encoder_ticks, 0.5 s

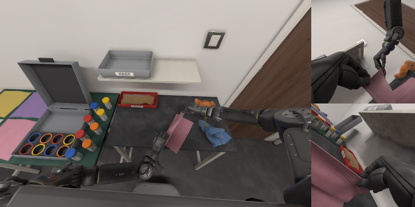R joints 73 41 -124 71 43 33 33, 563 -155 99, 26 44 -86, 44 74 51, 0, tips 12 37 105, 18 42 105, 3 40 106, -11 38 102, -23 40 92. L joints 16 26 -85 93 -97 -56 122, 391 -45 103, 77 -43 -47, -41 23 -88, 0, tips 12 -34 105, 18 -43 106, 3 -40 106, -10 -38 101, -23 -40 92. Torso joints 844. Base. Camera 129 3 709, 63 4 -78, 6 -100 0
2876,2517,635,2855,2534,2419,2425,0,12,37,105,18,42,105,3,40,106,-11,38,102,-23,40,92,2235,2344,1085,3105,946,1408,3436,0,12,-34,105,18,-43,106,3,-40,106,-10,-38,101,-23,-40,92,844,0,0,2048

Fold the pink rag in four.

2887,2507,631,2858,2532,2404,2439,0,16,61,93,16,26,99,4,32,102,-11,39,102,-23,40,92,2234,2355,1085,3114,944,1407,3439,0,15,-59,93,16,-27,99,4,-32,101,-10,-38,101,-23,-40,92,844,0,0,2048
